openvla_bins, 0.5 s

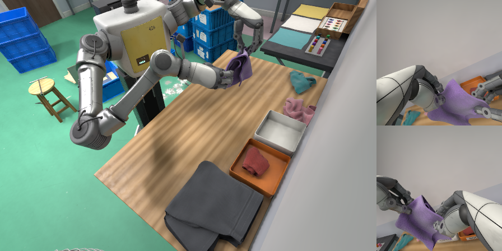R 136 -185 682, 69 -19 70, 66 56 -51, 0, tips 18 45 133, 25 62 135, 7 61 135, -12 57 131. L 199 -260 665, 10 72 69, -89 -25 39, 1, tips 18 -45 133, 25 -63 135, 7 -62 135, -11 -57 131. Base. Camera 1601, -7 -63 -78

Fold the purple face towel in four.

125 128 107 101 101 140 0 128 128 127 128 128 128 128 128 128 128 128 128 129 129 129 112 124 135 0 128 128 128 128 128 128 128 128 128 128 128 128 128 128 128
